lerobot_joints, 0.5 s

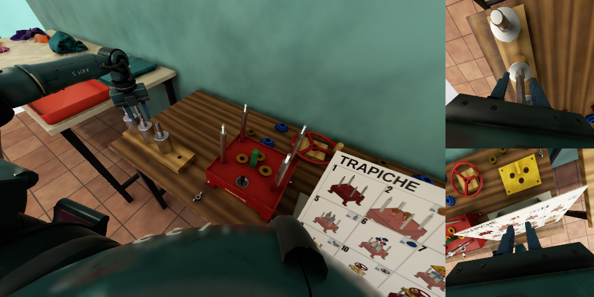R joints 149 80 -116 128 -76 104 -113, 335 -343 346, 23 -8 -97, -34 -94 0, 24. L joints 93 68 -98 74 -87 84 -128, 485 498 150, 1 -1 -100, 72 -69 1, 42. Torso joints 328. Base. Head 19 47. Camera 104 26 535, 64 23 -74, 33 -94 0
{"right_j1.pos": 148.9, "right_j2.pos": 79.9, "right_j3.pos": -115.9, "right_j4.pos": 128.0, "right_j5.pos": -75.6, "right_j6.pos": 103.7, "right_j7.pos": -113.3, "right_grip.pos": 21, "left_j1.pos": 92.6, "left_j2.pos": 68.2, "left_j3.pos": -98.5, "left_j4.pos": 74.1, "left_j5.pos": -87.0, "left_j6.pos": 83.9, "left_j7.pos": -128.2, "left_grip.pos": 38, "t1.pos": 328.1, "forward.pos": 0.0, "left.pos": 0.0, "turn_left.pos": 0.0, "pan.pos": 19.5, "tilt.pos": 47.4}

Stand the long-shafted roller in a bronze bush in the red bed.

{"right_j1.pos": 148.9, "right_j2.pos": 79.9, "right_j3.pos": -116.0, "right_j4.pos": 128.0, "right_j5.pos": -75.6, "right_j6.pos": 103.7, "right_j7.pos": -113.3, "right_grip.pos": 21, "left_j1.pos": 92.6, "left_j2.pos": 68.3, "left_j3.pos": -98.4, "left_j4.pos": 74.4, "left_j5.pos": -87.2, "left_j6.pos": 83.7, "left_j7.pos": -128.0, "left_grip.pos": 2, "t1.pos": 328.1, "forward.pos": 0.0, "left.pos": 0.0, "turn_left.pos": 0.0, "pan.pos": 19.5, "tilt.pos": 47.4}
